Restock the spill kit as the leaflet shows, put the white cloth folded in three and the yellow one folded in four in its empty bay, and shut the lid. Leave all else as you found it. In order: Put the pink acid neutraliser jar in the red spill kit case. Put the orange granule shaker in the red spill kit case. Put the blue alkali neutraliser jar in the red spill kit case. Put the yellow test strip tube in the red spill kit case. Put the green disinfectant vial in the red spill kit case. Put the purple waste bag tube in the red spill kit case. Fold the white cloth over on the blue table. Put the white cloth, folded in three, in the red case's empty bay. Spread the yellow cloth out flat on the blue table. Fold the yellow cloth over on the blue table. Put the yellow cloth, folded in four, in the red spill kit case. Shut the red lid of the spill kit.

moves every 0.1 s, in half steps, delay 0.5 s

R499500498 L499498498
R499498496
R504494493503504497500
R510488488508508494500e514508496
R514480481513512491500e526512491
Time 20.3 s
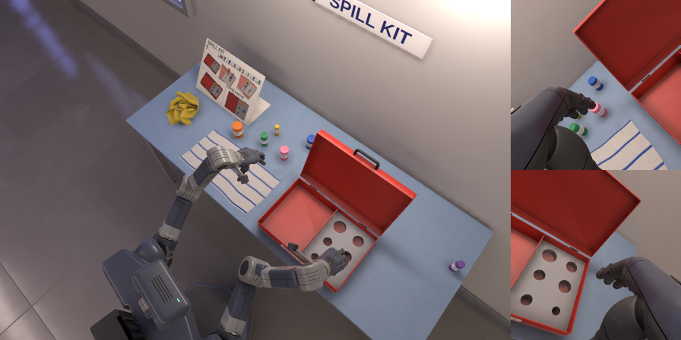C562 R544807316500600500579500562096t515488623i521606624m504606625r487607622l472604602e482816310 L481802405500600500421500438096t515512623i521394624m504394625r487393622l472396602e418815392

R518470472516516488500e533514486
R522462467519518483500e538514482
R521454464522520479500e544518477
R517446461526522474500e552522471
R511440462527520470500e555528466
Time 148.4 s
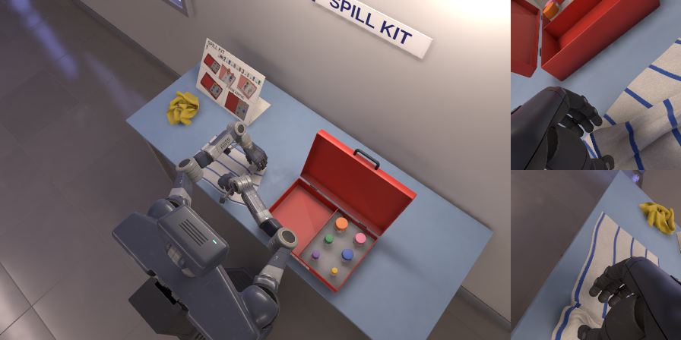C562 R448881420500600500429500570035t515522625i521572625m504572626r487573622l473575609e509827338 L481882453500600500423500563037t515479625i521427625m504428625r488427622l472426609e414822415

R531496478500518500500t500505500i500495500m500494500r500495500l500495500 Lt500495500i500504500m500505500r500505500l500505500
Rt500505500i500495500m500494500r500495500l500495500 Lt500496500i500504500m500505500r500505500l500505500
R499500498t500505500i500495500m500494500r500495500l500495500 Lt500495500i500504500m500505500r500505500l500505500
Rt500505500i500495500m500494500r500495500l500495500 Lt500495500i500504500m500505500r500505500l500505500
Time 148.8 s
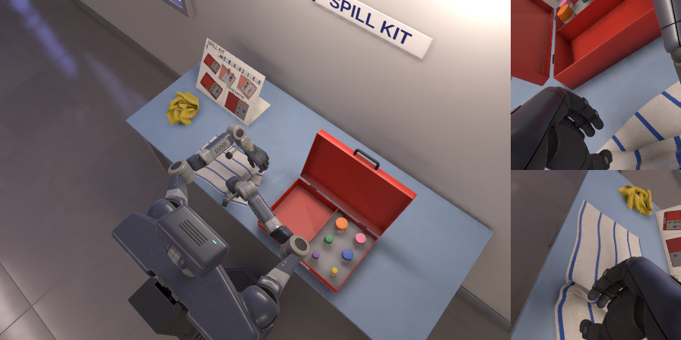C562 R458876413500600500444500583022t515527625i521566625m504564626r488566622l473570609e520829332 L484875445500600500416500554025t515473625i521432625m504434625r488434622l472433609e405825414

Rt500505500i500495500m500495500r500495500l500494500 Lt499495500i500504500m500505500r500506500l500505500
Rt500505500i500495500r500495500l500494500 Lt499495500i500504500m500505500r500506500l500505500
Rt499505500i500495500r500495500l500494500 Lt500495500i500504500m500505500r500505500
R502508499500498500500t500504499i500498499m500498499 L500506494t500495500i500504500
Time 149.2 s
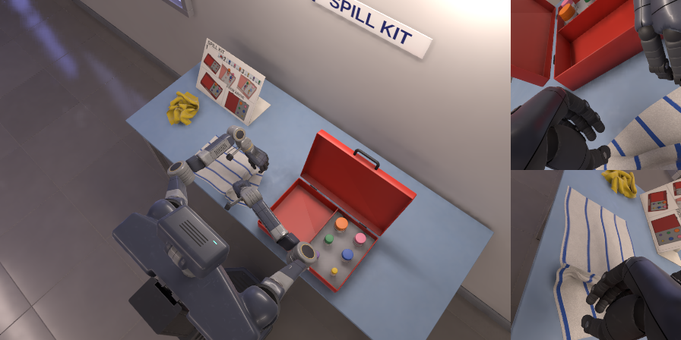C562 R464875409500600501454499589010t515534625i521560625m504557626r487560622l472563609e526831326 L484876445500600500415500553014t516468625i521437625m504440625r488440622l472439609e404825414

R510528501498496499500t501514495i499492497m501496498 L501526484t500496500i500504500
R514544502498494499500t503525488i499486494m501493496 L501542475i500505500
R510546501500494500500t503521490i499488495m501495497 L502546480i500505500
R504542499t502511496i499492497m500497499 L501542490t501488496i499505498m500504498
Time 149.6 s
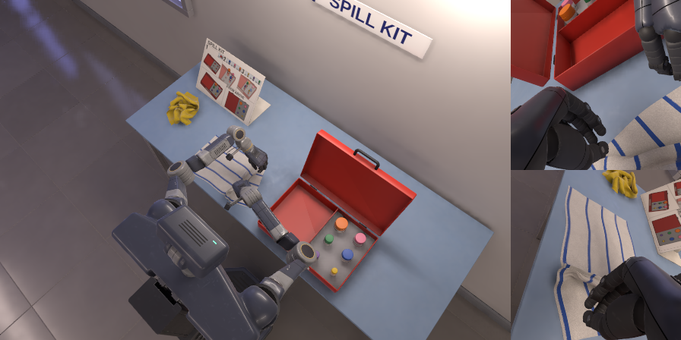C562 R464875409500600500453500589000t516539625i521554626m504551626r487554622l472556609e526831326 L484875445500600500415500553003t515461625i521442625m504447626r488447622l472446609e404826414

R501538498t500500499i499498499m499500500 L500538494t502479491i499509495m501506497
R501532498t500499500i500498499 L499530496t502483493i499507496m501505498
R501524496 L499522498t502488495i500506497m500503498
R501512496m501500500 L501512498t500499499i500502499m500501499
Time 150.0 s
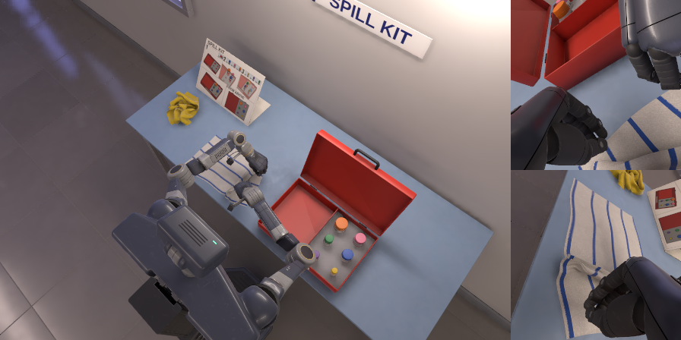C562 R466882410500600499450501587000t515545623i522552625m504549625r487551622l472553609e525832325 L484882442500600500415500553000t515458625i521446626m504449626r488449622l472447609e404829412

R501506496t501505498i500497499m501497499r500496500l500496500 L501504498t501496498i500504499m500503499r500504500l500503500
Rt502518492i499490496m501493498 Lt502481492i499511496m501506498l501505500
Rt504530484i498484492m501490495 Lt504468484i498517493m501510496
Rt505532482i498482491m501490495 Lt505466481i498518491m501510494
